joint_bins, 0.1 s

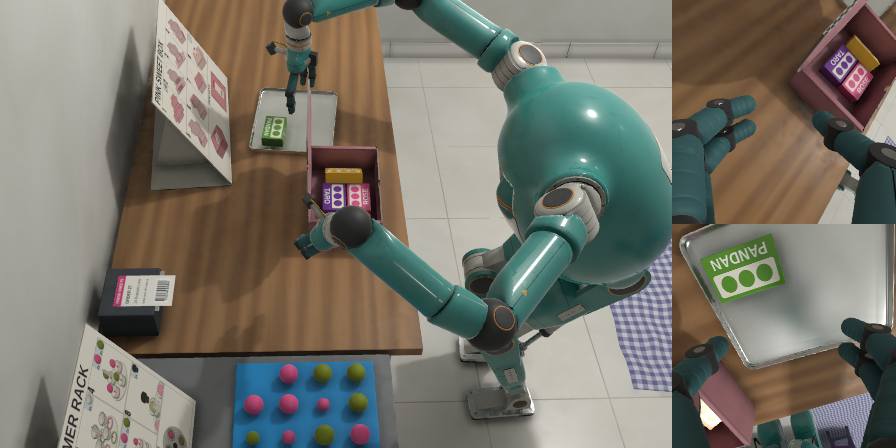R joints 138 67 -97 70 -69 92 -38, 623 -273 918, -1 -1 -100, -36 -93 1, 95, tips 0 -56 145, 12 55 146, -12 56 146. L joints 91 78 -27 88 -67 86 -102, 588 238 975, 20 -62 -76, -77 -58 27, 48, tips 0 33 145, 12 -32 146, -12 -32 147. Torso joints 317. Base. Camera 631 1228 2094, -5 -67 -74, -100 4 3

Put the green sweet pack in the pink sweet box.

124 118 130 114 126 127 110 191 128 128 128 128 128 128 128 128 128 128 128 128 128 128 128 128 97 128 128 128 128 128 128 128 128 128 128 128 128 128
